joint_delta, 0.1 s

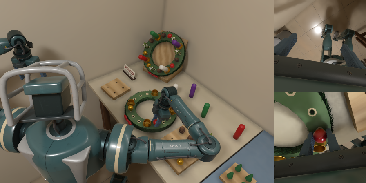R joints 84 82 -79 119 -74 93 -77, 340 -323 852, -12 21 -97, -90 -43 2, 30. L joints -4 126 40 114 -43 101 -137, 302 286 1084, 0 0 -100, 0 -100 0, 110. Torso joints 255. Base. Camera -351 -334 1716, 72 12 -68, 19 -98 2

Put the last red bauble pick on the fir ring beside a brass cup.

R499504501502501495497510
